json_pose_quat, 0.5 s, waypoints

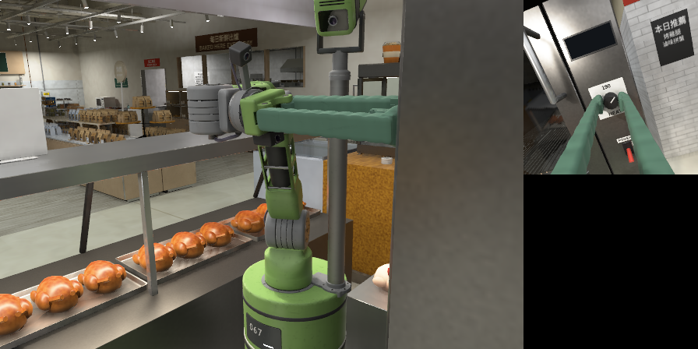R 575 576 1701, 0 100 0, 98 0 -19, 39. Camera 1013 771 1746, -71 -66 -23, -68 73 -2
{"arm": {"position": [0.575, 0.576, 1.701], "rotation": [0.546, -0.545, -0.451, -0.449], "gripper": 0.039}}

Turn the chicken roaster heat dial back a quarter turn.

{"arm": {"position": [0.575, 0.576, 1.700], "rotation": [0.311, -0.313, -0.637, -0.633], "gripper": 0.025}}
